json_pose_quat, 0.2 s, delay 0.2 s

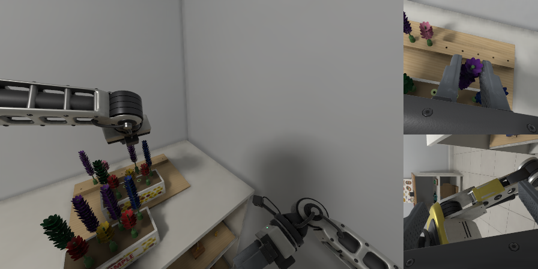R 270 -90 52, -30 85 -43, 50 -24 -83, 110. L 541 235 241, 62 42 -67, 57 -82 1, 23. Base. Camera 132 -2 457, 90 -2 -44, -3 -100 0
{"right": {"position": [0.270, -0.090, 0.052], "rotation": [0.534, -0.788, -0.306, -0.015], "gripper": 0.110}, "left": {"position": [0.541, 0.235, 0.241], "rotation": [0.118, -0.871, -0.273, -0.390], "gripper": 0.023}, "base": [0.000, 0.000, 0.000]}

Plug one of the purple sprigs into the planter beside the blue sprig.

{"right": {"position": [0.270, -0.090, 0.051], "rotation": [0.533, -0.788, -0.307, -0.015]}, "left": {"position": [0.525, 0.228, 0.232], "rotation": [0.120, -0.872, -0.275, -0.388], "gripper": 0.000}}
